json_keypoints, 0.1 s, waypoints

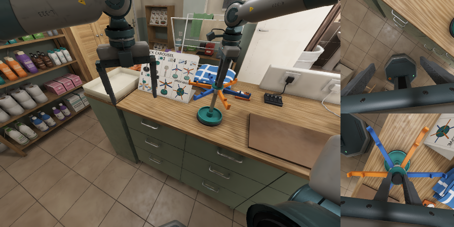R 595 -415 240, 0 0 -100, 93 -38 0, 31. L 522 -17 285, 0 0 -100, 0 -100 0, 128. Base. Camera 135 -27 540, 71 -22 -67, -30 -96 0
{"right": {"points": [594.8, -414.9, 360.2, 571.6, -405.2, 240.2, 618.5, -424.4, 240.3]}, "left": {"points": [522.2, -17.1, 405.1, 522.0, -90.9, 284.9, 522.0, 57.1, 285.2]}, "base": [0.0, 0.0, 0.000]}

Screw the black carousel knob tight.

{"right": {"points": [594.7, -414.7, 362.2, 563.8, -401.9, 242.1, 626.3, -427.7, 242.3]}, "left": {"points": [522.2, -17.1, 405.0, 522.2, -91.0, 284.9, 522.2, 57.0, 285.1]}, "base": [-0.5, 0.5, 0.000]}
